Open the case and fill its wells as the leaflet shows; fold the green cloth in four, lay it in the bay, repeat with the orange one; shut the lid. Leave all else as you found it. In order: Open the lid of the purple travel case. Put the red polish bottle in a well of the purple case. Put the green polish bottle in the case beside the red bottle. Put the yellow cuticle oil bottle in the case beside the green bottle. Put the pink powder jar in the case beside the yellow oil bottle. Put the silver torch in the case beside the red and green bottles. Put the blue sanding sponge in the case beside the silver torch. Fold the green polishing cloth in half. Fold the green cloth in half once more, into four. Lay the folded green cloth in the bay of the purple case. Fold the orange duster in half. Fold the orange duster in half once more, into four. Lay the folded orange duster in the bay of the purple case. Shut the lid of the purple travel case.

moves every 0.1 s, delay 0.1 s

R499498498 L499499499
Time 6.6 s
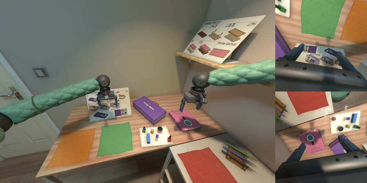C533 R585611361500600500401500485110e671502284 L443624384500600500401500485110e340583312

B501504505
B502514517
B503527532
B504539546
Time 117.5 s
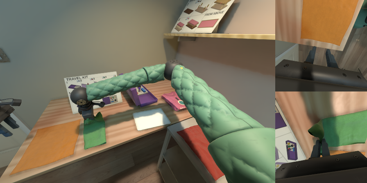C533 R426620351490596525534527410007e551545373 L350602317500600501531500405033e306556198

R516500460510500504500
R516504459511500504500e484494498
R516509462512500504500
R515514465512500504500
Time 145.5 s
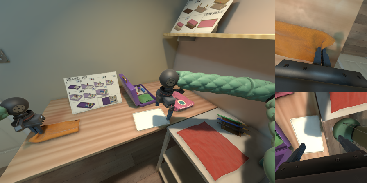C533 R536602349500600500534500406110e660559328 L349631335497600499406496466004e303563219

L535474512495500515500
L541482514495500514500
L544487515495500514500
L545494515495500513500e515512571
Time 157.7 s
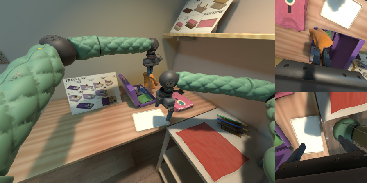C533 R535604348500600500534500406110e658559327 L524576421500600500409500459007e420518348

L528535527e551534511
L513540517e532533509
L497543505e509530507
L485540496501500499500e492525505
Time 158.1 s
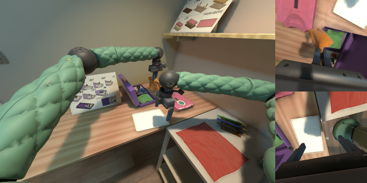C533 R535604348500600500534500406110e657559327 L536592431500600499409499458007e436529352

L480535491
L475526488
L472520486
L471519485
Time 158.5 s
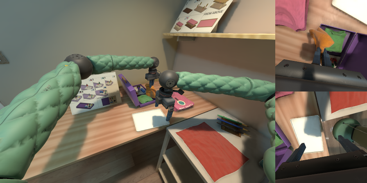C533 R535604348500600500534500406110e658559328 L528608429500600500409500458007e427535353

L471520485e476512499
L473523487e480512499
L476526488
L480529490
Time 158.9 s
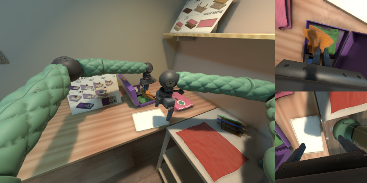C533 R535604348500600500534500406110e658559327 L517617424500600501409501458007e414538351

L484528492
L489523494
L494515496e503511502
L497508497e505508502
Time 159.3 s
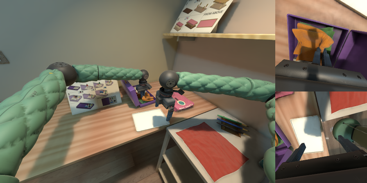C533 R535604348500600500534500406110e658559327 L510629420500600500409500458007e407544351

hold
hold
hold
hold
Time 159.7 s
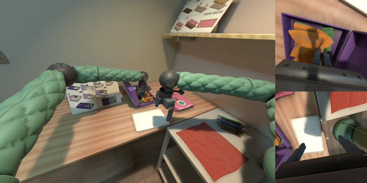C533 R535604348500600500534500406110e658559327 L509632420500600500409500458007e407544351

hold
L498498499
L497498499
hold
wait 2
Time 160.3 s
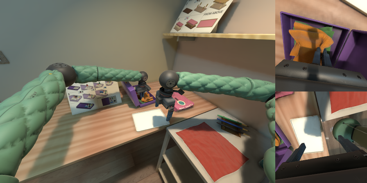C533 R535604348500600500534500406110e658559327 L509632420500600500409500458007e406544351

L500498499500500500522
hold
hold
hold
hold
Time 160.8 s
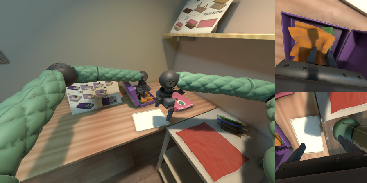C533 R535604348500600500534500406110e658559327 L509631420500600500409500458029e407544351

L499493499
L499484499500500500492
L496471499501500500500
L493458498502500501500e498482497
L488450497503500501500e495475495
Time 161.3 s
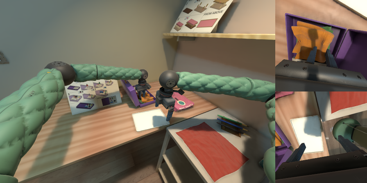C533 R535604348500600500534500406110e658559327 L508626420500600500409500458022e405541350

L484449496503500501500e491474493
L479450497504500502500e489476492
L478451497504500502500e489476491
L476451497505500502500
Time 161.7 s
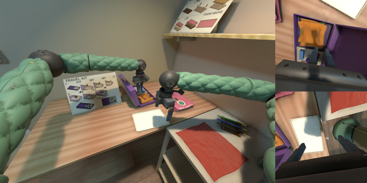C533 R535604348500600500534500406110e658559327 L503608420499600504409501458021e399528346

L475452497505500503500
L472454497505500503500e486478488
L471455497505500502500e485479487
L467458499505499502500e483482486
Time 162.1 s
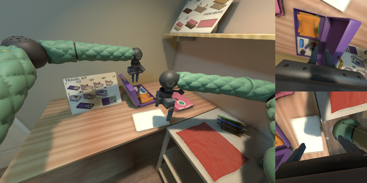C533 R535604348500600500534500406110e658559327 L492585419494599513409500459021e391516340

L464463501505499503500
L464477505505500503500
L466492508505500503500
L475504508503500502500
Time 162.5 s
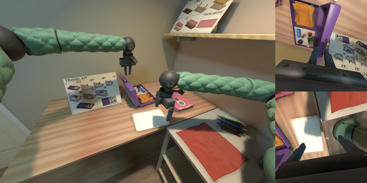C533 R535604348500600500534500406110e658559328 L477571420491597520409500458021e381508332

L486509506502500501500e498507502
L495508502
hold
hold
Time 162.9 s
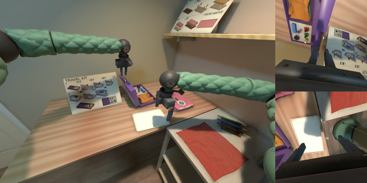C533 R536604348500600500534500406110e659559327 L471574423489597523409500458021e378509331

hold
hold
hold
L499500500
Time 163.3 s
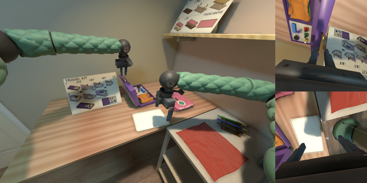C533 R535604348500600500534500406110e659559327 L471574423489597524409500458021e378509331

L498505501
L497512502
L497517503
L497518503
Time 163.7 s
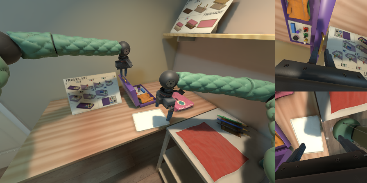C533 R535604348500600500534500406110e658559327 L470578424489597523409500458021e377511332

L497515502
L497510501
L498505500
hold
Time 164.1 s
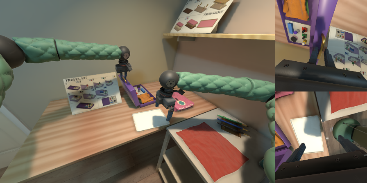C533 R535604348500600500534500406110e659559327 L469584425489597523409500458021e377515333

hold
L500498499500500500492
hold
L499498499
Le505502503
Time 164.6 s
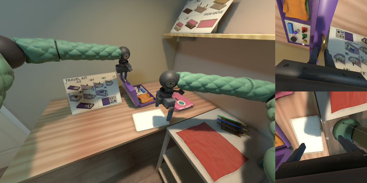C533 R535604348500600500534500406110e659559327 L470584425489597523409500458021e377515333

L500498499
L505495501
L511492504
L522490509
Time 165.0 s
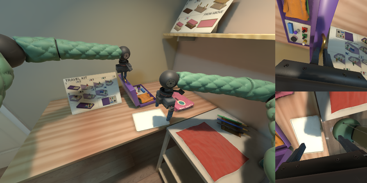C533 R535603348500600500534500406110e659559327 L470584426489597523409500458014e378514333

L532489514e537502518
L539492518e544504520
L541496519e547508521
L540502518e548513521
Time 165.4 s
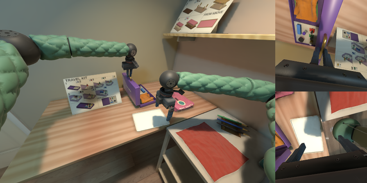C533 R536604348500600500534500406110e659559327 L481581431489597523409500458013e391513339

L540506518e549516520
L539511518e549520519
L540514518501500499486e550520517
L538517517
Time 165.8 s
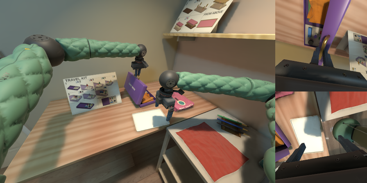C533 R535604348500600500534500406110e658559327 L500584440489597523409499458013e409517346

L536521516
L534526514
L531528513
L528532512e544532509
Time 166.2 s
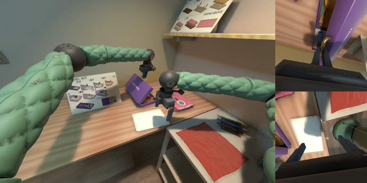C533 R535604348500600500534500406110e658559327 L516593448489597523410500457009e427525351

L525535510e542534508
L521537508e537534506
L518539507500501499500
L512538505
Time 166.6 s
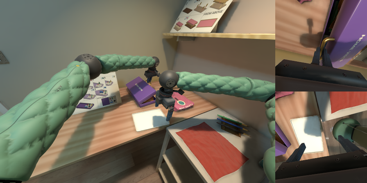C533 R535604348500600500534500406110e657559327 L527608453488597523410499457009e441536353

L508534502
L502524500
L500514499
L499509499
